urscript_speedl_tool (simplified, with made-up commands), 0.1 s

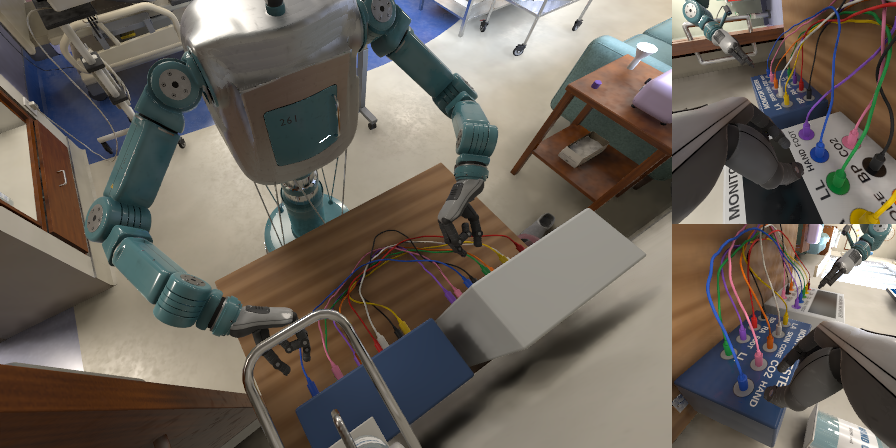R -92 606 70, 42 57 -71, 86 0 51, 14, tips 16 27 125, 15 67 126, 7 45 71. L 265 601 293, 42 57 -70, 85 0 52, 14, tips 16 -27 124, 15 -67 125, 7 -43 72. Base. Camera 1582, -3 86 51, 100 3 0

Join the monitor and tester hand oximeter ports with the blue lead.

right: speedl(in_tool([0.014, -0.004, -0.161, 0.00, 0.00, 0.00]), a=5)
right: rq_move(218)
right: set_thumb([0.000, 0.000, 0.000])
right: set_index([0.000, 0.000, 0.000])
right: set_middle([0.000, -0.002, 0.014])
left: speedl(in_tool([0.013, 0.131, -0.153, 0.00, 0.00, 0.00]), a=5)
left: rq_move(219)
left: set_thumb([0.000, 0.000, 0.000])
left: set_index([0.000, 0.000, 0.000])
left: set_middle([-0.010, 0.004, 0.014])
set_base([0.000, 0.000, 0.00])
